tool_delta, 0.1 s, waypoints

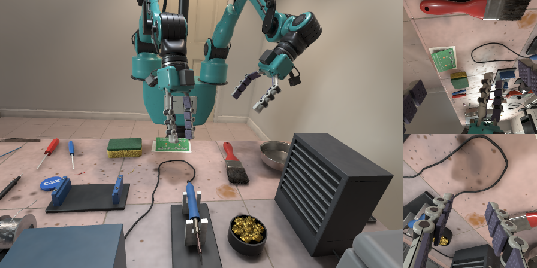R -29 236 498, 17 93 -32, 66 13 74, 46. L 138 172 599, -55 81 -19, 32 0 -95, 116. Camera 1109, 4 42 91, 100 -9 0

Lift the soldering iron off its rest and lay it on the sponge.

R449460519512487538500 L500500500
